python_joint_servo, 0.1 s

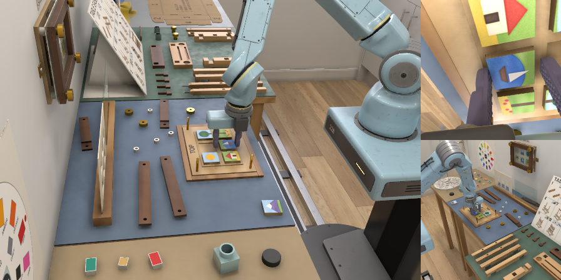R joints 34 51 47 124 -79 44 -39, 478 8 25, 0 -1 -100, 100 1 0, 45. Torso joints 517. Base. Camera 715 882 640, -16 -81 -56, -99 15 6
arm.servo_j([0.588, 0.886, 0.815, 2.158, -1.385, 0.768, -0.685])
arm.gripper.move(0.045)
torso.move(0.517)
base.move(0.000, 0.000, 0.000)

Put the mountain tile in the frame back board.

arm.servo_j([0.592, 0.880, 0.821, 2.159, -1.377, 0.772, -0.693])
arm.gripper.move(0.054)
